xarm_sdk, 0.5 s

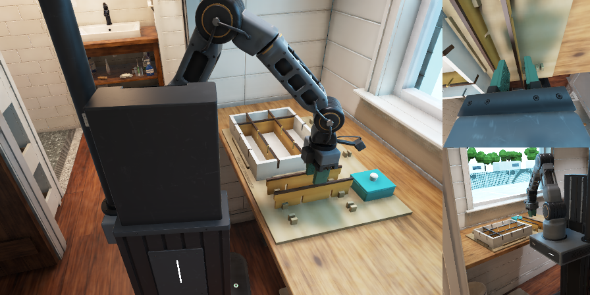R -33 -383 112, 0 0 -100, -98 -18 0, 30. Base. Camera -661 -101 645, 83 -3 -56, -5 -100 -3
arm.set_servo_cartesian([-33.0, -383.2, 112.4, -179.9, 0.0, -79.7])
arm.set_gripper_position(267)
base.move(0.0, 0.0, 0.0)

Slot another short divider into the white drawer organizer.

arm.set_servo_cartesian([-32.0, -384.0, 89.3, -180.0, 0.0, -79.5])
